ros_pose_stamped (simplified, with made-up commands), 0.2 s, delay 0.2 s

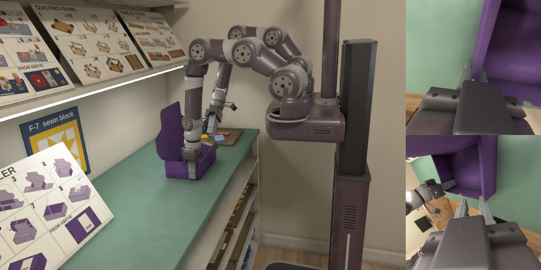R 437 -100 127, 4 65 -76, 8 -76 -64, 28. L 438 134 23, 7 0 -100, 4 -100 0, 13. Base. Camera -45 1172 561, 36 -88 -31, -93 -36 -8
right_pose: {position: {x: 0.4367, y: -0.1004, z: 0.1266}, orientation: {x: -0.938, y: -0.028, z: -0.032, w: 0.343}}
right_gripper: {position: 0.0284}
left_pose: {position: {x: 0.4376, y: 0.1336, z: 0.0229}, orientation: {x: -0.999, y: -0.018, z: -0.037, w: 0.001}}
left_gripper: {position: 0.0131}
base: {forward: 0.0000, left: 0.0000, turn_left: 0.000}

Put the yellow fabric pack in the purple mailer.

right_pose: {position: {x: 0.4568, y: -0.2049, z: 0.1323}, orientation: {x: -0.973, y: -0.127, z: -0.042, w: 0.188}}
right_gripper: {position: 0.0514}
left_pose: {position: {x: 0.4184, y: 0.1313, z: 0.0223}, orientation: {x: -0.999, y: -0.012, z: -0.037, w: 0.000}}
left_gripper: {position: 0.0004}
base: {forward: -0.0001, left: 0.0000, turn_left: 0.000}
